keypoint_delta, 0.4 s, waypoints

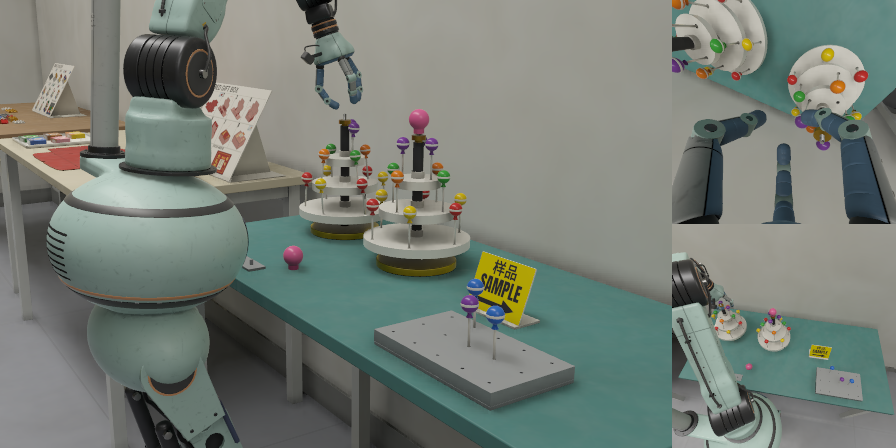R 27 167 1842, 32 95 -4, -34 16 93, 46, tips 0 -31 146, 27 15 147, -27 15 146. Base. Camera 499, 0 24 97, 100 0 0

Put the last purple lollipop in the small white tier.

R513518366475499469507503485t500500500i500500500m500500500
